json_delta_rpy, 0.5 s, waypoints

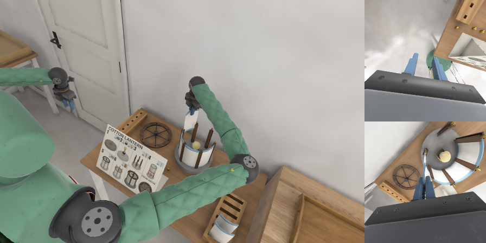R 861 -154 1103, 0 0 -100, -45 -89 0, 4. L 503 456 1081, 0 0 -100, 7 -100 0, 36. Base. Camera 2 -463 1981, 63 26 -73, 49 -86 11

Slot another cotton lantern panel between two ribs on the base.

{"right": {"position": {"x": 0.0, "y": -0.3, "z": -113.0}, "grip": 0.05}, "left": {"position": {"x": 0.4, "y": -0.1, "z": 0.2}}}
